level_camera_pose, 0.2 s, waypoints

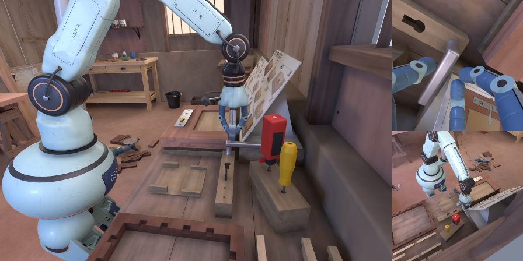R 101 293 618, 0 100 1, 18 -1 98, 22, tips 0 -38 147, 9 5 147, -8 5 147. Base. Camera 417, -2 42 91, 100 6 0
R525573404500600501518499598022t500500500i500500500m500500500 B500500500

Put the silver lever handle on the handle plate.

R526577404501600500519499598023i499500500
